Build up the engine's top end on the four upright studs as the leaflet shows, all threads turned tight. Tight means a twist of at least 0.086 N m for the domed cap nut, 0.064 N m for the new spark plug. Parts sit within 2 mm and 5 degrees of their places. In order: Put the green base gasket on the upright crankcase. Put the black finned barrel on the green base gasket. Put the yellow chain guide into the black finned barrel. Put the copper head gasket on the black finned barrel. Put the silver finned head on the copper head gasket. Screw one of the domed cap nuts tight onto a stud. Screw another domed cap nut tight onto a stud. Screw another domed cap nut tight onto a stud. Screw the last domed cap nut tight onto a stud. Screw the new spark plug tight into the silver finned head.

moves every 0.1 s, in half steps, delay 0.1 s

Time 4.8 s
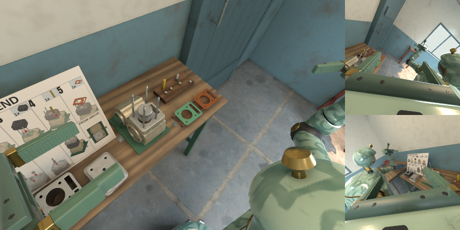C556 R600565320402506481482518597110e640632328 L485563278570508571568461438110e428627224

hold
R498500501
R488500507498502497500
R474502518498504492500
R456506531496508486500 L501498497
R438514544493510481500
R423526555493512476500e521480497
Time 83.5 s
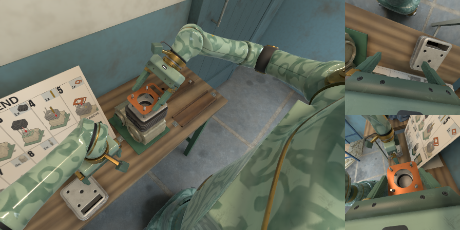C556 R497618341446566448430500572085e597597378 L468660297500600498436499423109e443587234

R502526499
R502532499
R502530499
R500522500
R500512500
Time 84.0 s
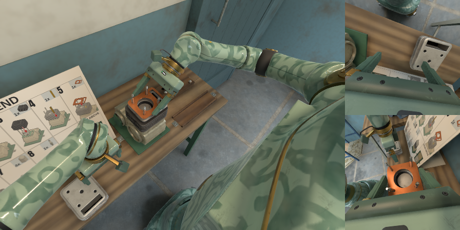C556 R497625341446566448430500572085e598600377 L468660297500600498436499423109e443587234

R502506499
hold
hold
R500500500
hold
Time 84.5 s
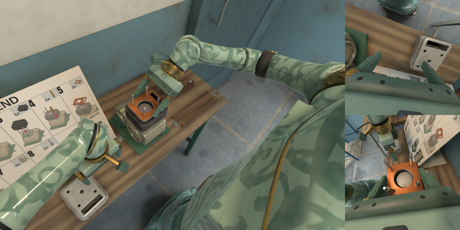C556 R497627341446566448430500572085e598601376 L468660297500600498436499423109e443587234

hold
L495500491
L487500482
L475500466500502500500
L465500453
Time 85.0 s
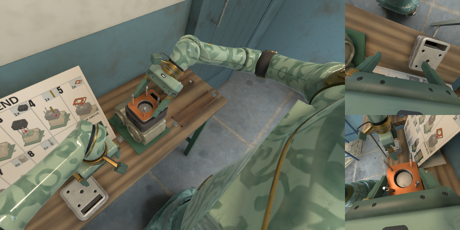C556 R497627341446566448430500572085e598601376 L467660296500600498436499423109e443587232

L460500445500502500500
L462500444500502500500
L466500451500502500500
L472500461500502500500
L483500475
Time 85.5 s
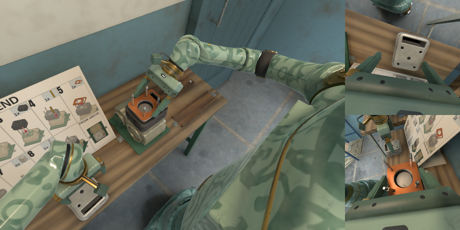C556 R497627341446566448430500572085e598601376 L458660283500600499434499425109e441583217

L493500488
hold
hold
hold
hold
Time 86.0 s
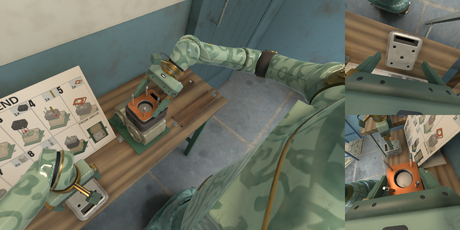C556 R497627341446566448430500572085e598601376 L455660279500600499434499425109e442582214

hold
L500510500
L500522500
L502540499
L502552499
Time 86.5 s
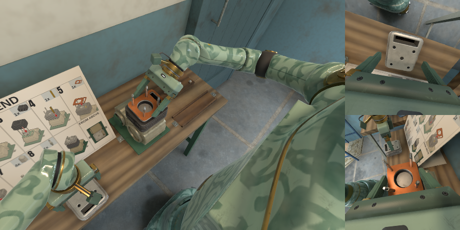C556 R497627341446566448430500572085e598601376 L455662279500600498434499425109e442583214

L502556499500502500500
L500550500
L501534502
L500518500
hold
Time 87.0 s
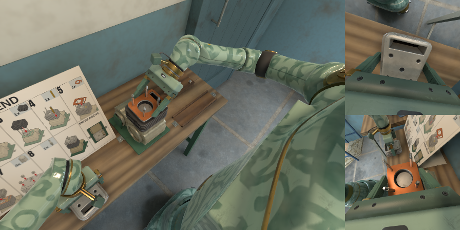C556 R497627341446566448430500572085e598601376 L455675279500600498433499426109e444589217

hold
L500498500502500499482
hold
hold
hold
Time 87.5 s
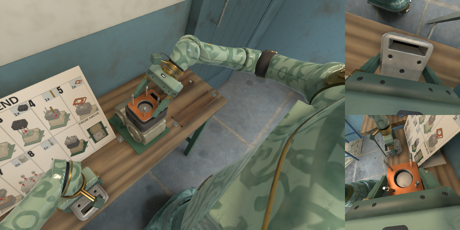C556 R497627341446566448430500572085e598601376 L455676279500600499433499426099e444589217

hold
hold
R502500499500500500510 L502496499
R502500499500500500517 L502490499
L503474501500496500500
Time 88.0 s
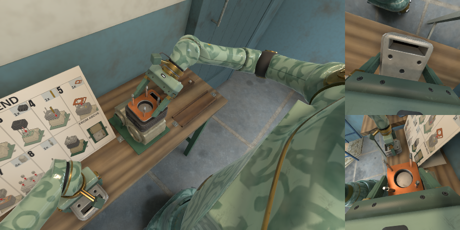C556 R497627341446566448430500572090e598601376 L455676279500600499433499426100e444589216

R502496499 L505452504500492500500
R504492502 L511428510500482500500
R510486508 L520406514500472500500
R524470521 L530396519500462500500
R537456534502500499460 L539394526500454500500
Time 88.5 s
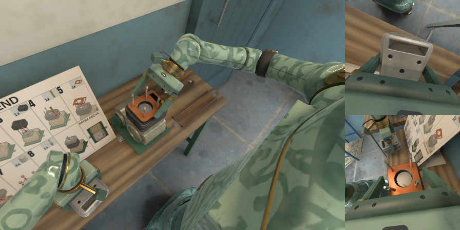C556 R498626341446566448430500572102e599600377 L458663281501600499443499418100e442584216

R549446550506500494460 L549400531500452500500
R553450566510500489460 L557406536500452500500e495492547
R554470579518500480468 L563410539500452500500e498496562
R550498591526500473500 L568416543500452500500e499492575
R539534593532498467500 L572422546500454500500
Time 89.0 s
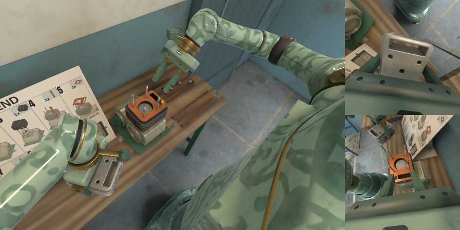C556 R510615356451574453431500572034e608588382 L470638289501600499483499401100e440580225

R531560591533498466500 L575426548500454500500
R521582583535500465500 L579432551500454500500
R515594575533500466500 L582436551501452502500
R508602565530500468500 L585444552501452502500
R507604559529500471500 L586450554502450499500e542482601
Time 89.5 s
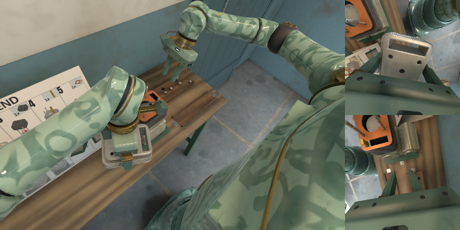C556 R517631379477595477430500572034e602581385 L490620302500600498527498404100e444577250

R508596549529500474500 L586458554502450499500e547474593
R509582542524500478500 L582464551502452499500e551476586
R505560527517500485500 L567474542500462500500e544480567
R503540517511498491500 L551484530500472500500e533482548
R501518506507498496500 L529490518502484499500e521488527
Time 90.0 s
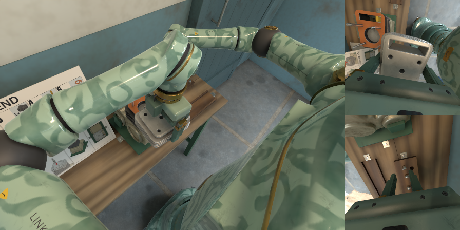C556 R518654391498600497431501572034e590585383 L511611316500600498565499424100e456572274

L511494507e508496509
R499498498 Le501496502
hold
L500494500
hold
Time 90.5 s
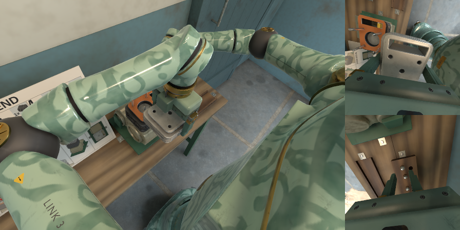C556 R518656392500600500430500572034e589586382 L515610319500600499570499429100e459571278

hold
hold
hold
L496494505
L489494513
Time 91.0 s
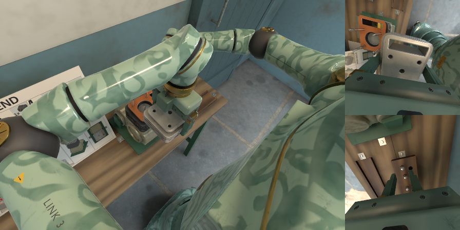C556 R518656392500600500430500572034e589586382 L515610319500600499570499428100e459570278

L480494528
L472496542
L465496551
L461494556
L459494557
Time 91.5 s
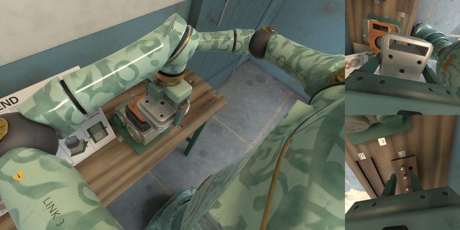C556 R518656392500600500430500572034e589586382 L509611327501600498570498428100e459568278

L461494556503500501500
L468494547
L475496536
L485498521
L494496510
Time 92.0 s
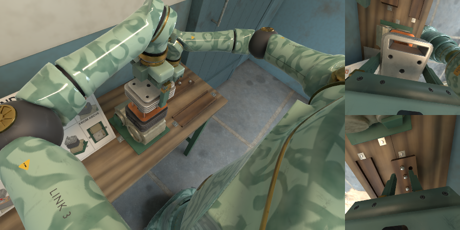C556 R518656392500600500430500572034e589586382 L499611341501600499570499429100e461565281

L499494503e503510501
Le502510499
hold
hold
hold
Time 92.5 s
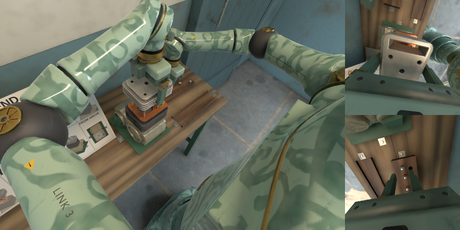C556 R518656392500600500430500572034e589586382 L498611342501600500570499428100e462567281

hold
hold
L503494498
hold
hold
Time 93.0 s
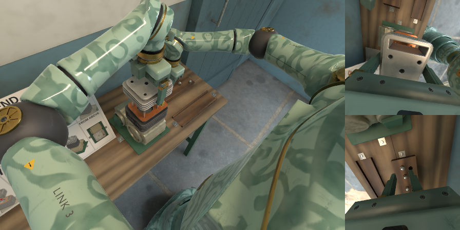C556 R518656392500600500430500572034e589586382 L498611342501600500570499428100e462567281

hold
L501494497
L499498498501500497500
L499502498
L500504500
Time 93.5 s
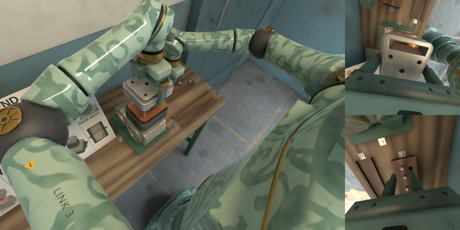C556 R518656392500600500430500572034e589586382 L498612342501600500570499428100e462567281

L502504499
L503504498
L501504497
L501504497
L502504499
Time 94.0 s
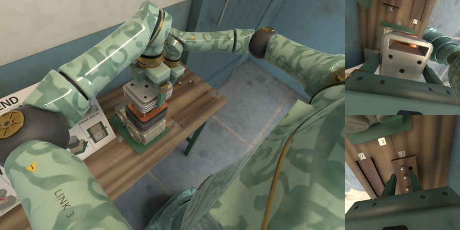C556 R518656392500600500430500572034e589586382 L498615342502600500570499428100e462569281

L502504499
L502504499
L501506497
L501494497
hold
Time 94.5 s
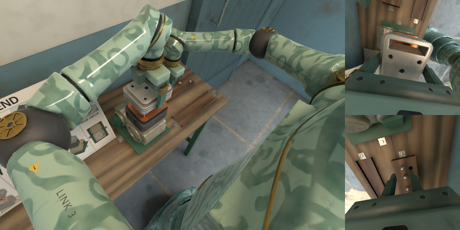C556 R518656392500600500430500572034e589586382 L498616342501600500570499428100e462570281

hold
L502494499
hold
hold
L497494499
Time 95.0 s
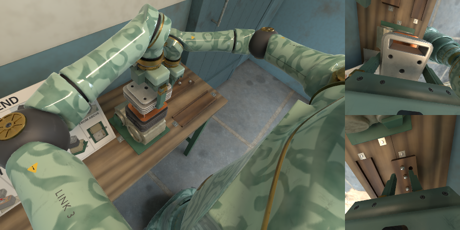C556 R518656392500600500430500572034e589586382 L498616342502600500570499429100e462570281

L496496500
L499496498
L502494496
L505494497
L507494500
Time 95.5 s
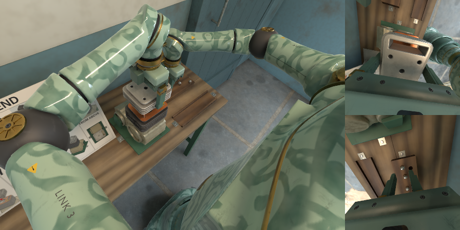C556 R518656392500600500430500572034e589586382 L498617342502600500570499428100e462570281

L505494504
hold
L501492502
L500492500
L501492497
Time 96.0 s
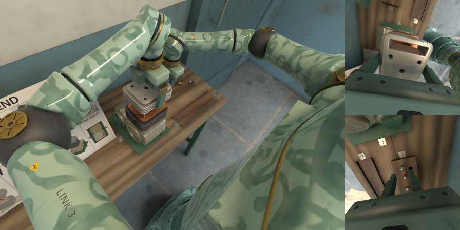C556 R518656392500600500430500572034e589586382 L498617342502600499570498429100e462570281

L501494495
L500494493
L501494495
hold
L503494498
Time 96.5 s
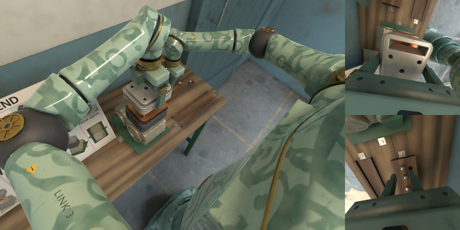C556 R518656392500600500430500572034e589586382 L498617342502600500570499429100e462570280

L504494502
L505494504
L503494501
L502496499
hold
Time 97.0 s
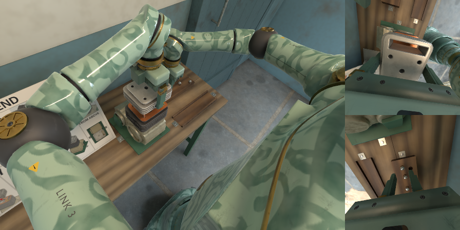C556 R518656392500600500430500572034e589586382 L498617342502600499570498429100e462570281

hold
hold
R502506499 L502502499
R502518499 L502514499
R503534498 L502528499
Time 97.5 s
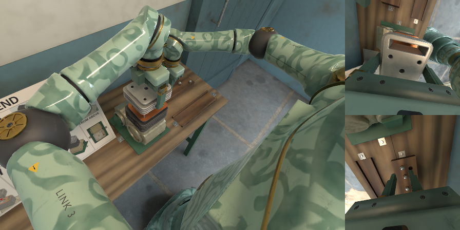C556 R518657392500600500430500572034e589586382 L498618342502600500570499429100e462570281

R503546498 L502536499
R502548499 L502532499
R499542498 L502522499
R502528499 L501510497
R501514497 L501504497
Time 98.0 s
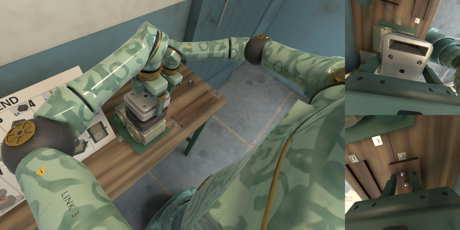C556 R518668392500600500430500572034e587591380 L498627342502600500570498428100e463576280

R502504499
hold
hold
hold
R500498500500500500473
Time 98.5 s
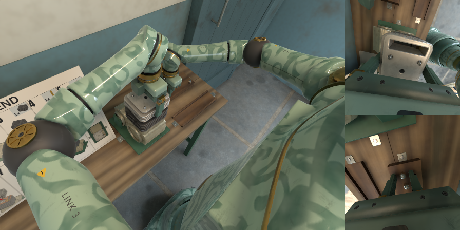C556 R518670392500600500430500572034e587592379 L498628342501600500570499428100e463576280

hold
hold
R501498497
hold
hold
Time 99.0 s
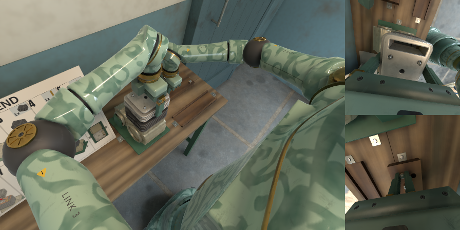C556 R518670392500600500430500572012e586592379 L498628342501600500570499428100e463576280

hold
L502494499500500500500
hold
hold
hold
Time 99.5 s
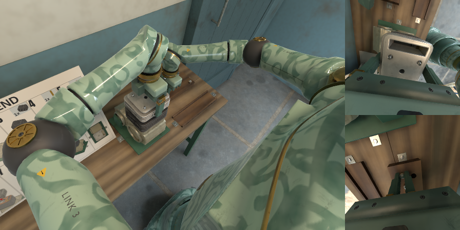C556 R518670392500600500430500572012e587592379 L498628342501600500570499428100e463576280

L502498499500500500510
hold
R500496500
R500492500 L499500498
R500480500 L498498497
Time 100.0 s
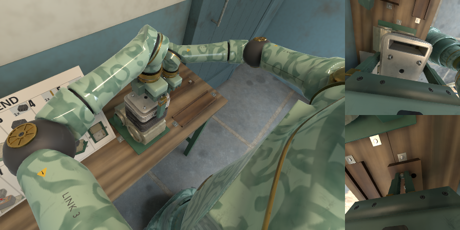C556 R518670392500600500430500572012e587592379 L498627342501600500570499428110e463576280

R502462499500498500500 L493492492
R501440497500492500500 L485480483
R499414494500480500500 L471462471501500497500
R497396488500466500500 L453450460504498495500
R496384477499450498500 L438450455510496489500
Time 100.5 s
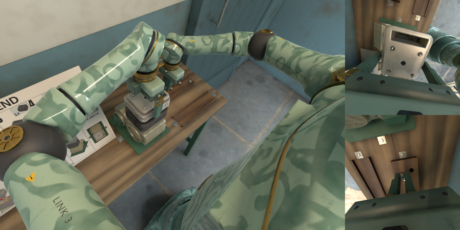C556 R518657392499600500425499567012e589586382 L495623339502600500570499428110e459574277

R492382467499438498500 L430460453519494482500
R489384455499428498500 L423478457527492472500
R486388438499422498500 L420490457535488465500e457566365
R481398425499420498500 L422496456540488462500e475576357
R476412414499418498500 L424494455543488463500
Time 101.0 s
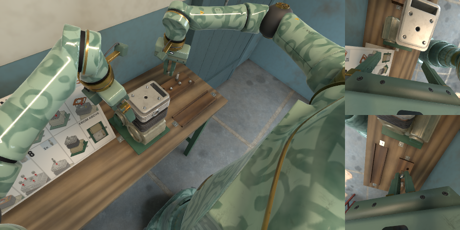C556 R516627382499600500401499516012e589567386 L477615328521595521574499433110e444580250

R472424403499416498500 L426492454544486464500
R469440393499414498500 L428492454542486465500
R463458387500412500500e436472478 L436492459540488469500
R458476387498414501500e423484469 L446494467534490475500
R456496391497418499500e420490464 L463496478522494482500
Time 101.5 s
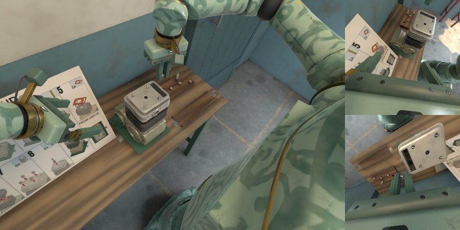C556 R509610356500600501418500442012e576555383 L458613316542570557581499441110e446593216

R459508404500426500500e425494461 L478498487513496490500
R467512424500442500500 L491498496
R477510446498460501500 L497498499502500499500
R488508472498480501500
R496504489498492501500
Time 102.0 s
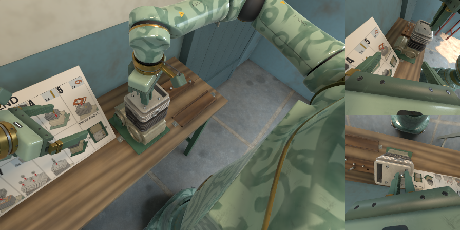C556 R499611333500600501465501406012e559553374 L452612312546559566583499444110e448595209

hold
hold
hold
hold
hold
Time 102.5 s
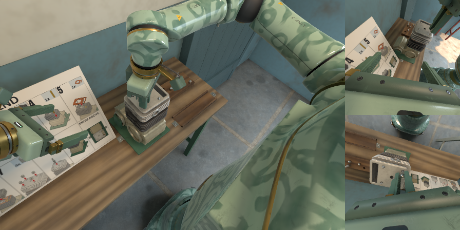C556 R498611332500600500469500405012e558554374 L452612312546559566583499444110e448596209

R502504499
R501510497
R501512497
R502512499
R502512499
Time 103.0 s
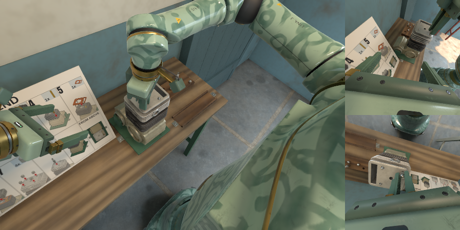C556 R498613332500600500468500405012e558555373 L452612313546559566583499444110e448596209

R502510499500508500500
R502506499500546500500
R502506499500588500500
R502506499500610500500e501534502
R502506499500616500500
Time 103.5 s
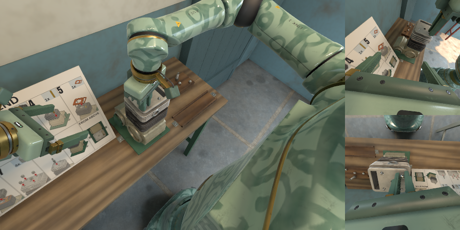C556 R498615332500600500440500420012e558557374 L452612312546559566583499444110e448596209

R502506499500618500500
R503506501500616500500e499536498
R503506501500616500500
R503506501500616500500
R503506501500618500500
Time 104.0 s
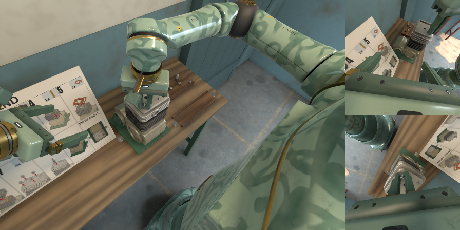C556 R498615332500600501401500511012e557565373 L452612312546559566583499444110e448596209

R503506501500618500500e501542495
R503506501498618501500
R503506501498618501500e500524496
R503506501500616500500e500506500
R503506501500616500500e500498500
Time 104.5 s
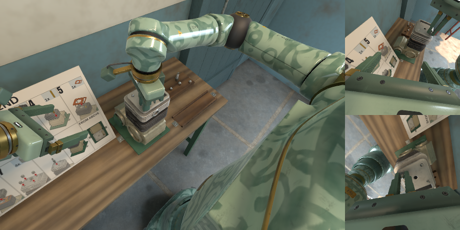C556 R498615332499600500461500592012e557573372 L452612312546559566583499444110e448596209

R503506501500618500500e500502500
R503506501500616500500e499504498
R503506501500618500500e499506498
R503506501500616500500e499502498
R502506499499618498500e500504500
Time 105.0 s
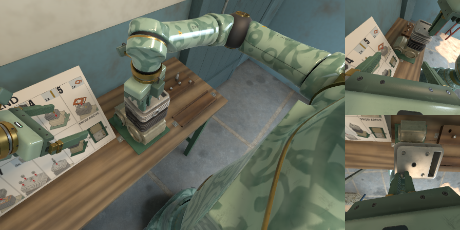C556 R498615332499600500560500580012e557573372 L452612312546559566583499444110e448596209

R502506499499618498500e499504498
R502506499500618500500e502508499
R502506499500616500500e503506501
R502506499498616501500e503502501
R502506499498616501500e502506499
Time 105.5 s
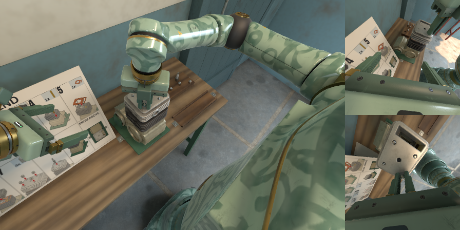C556 R498615332500600500599501486012e557573372 L452612313546559566583499444110e448596209

R502506499500616500500e502510499
R502504499499610498500
R502500499497570499500
R502496499500528500500
R500494500500506500500
